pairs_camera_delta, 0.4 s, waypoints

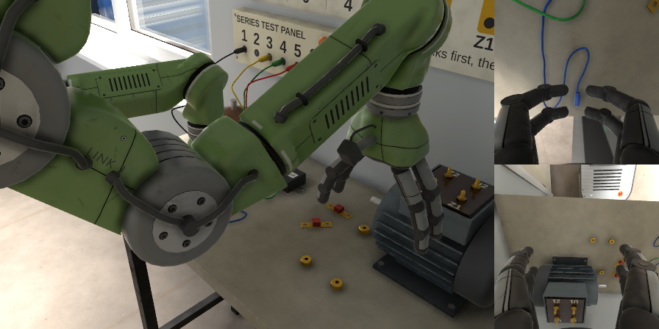R 172 62 602, 3 85 52, -70 -35 62, 126, tips 18 -74 147, 18 74 147, -18 74 147, -18 -74 147. L -69 75 883, 3 85 52, 62 39 -68, 22, tips 18 19 131, 18 -19 131, -18 -19 131, -18 20 131. Base. Camera 577, -3 -85 -52

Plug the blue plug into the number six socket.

R: position x=+0 y=+0 z=+0 | L: position x=+1 y=+20 z=+8 rotation rx=+0.4 ry=+3.7 rz=+1.7 thumb thumb_x=+0 thumb_y=+0 thumb_z=+0 index index_x=+0 index_y=-1 index_z=+0 middle middle_x=+0 middle_y=+0 middle_z=+0 ring ring_x=+0 ring_y=+0 ring_z=+0 | base forward=+0 left=+0 turn_left=+0.0
